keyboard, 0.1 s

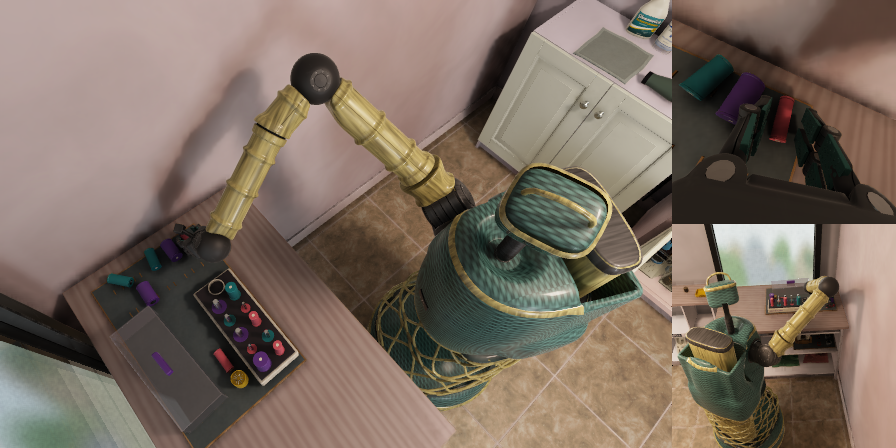R -399 1163 560, -51 74 44, 65 0 76, 42. Base. Camera 1212, 3 88 47, 100 -3 0

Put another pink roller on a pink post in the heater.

> f1
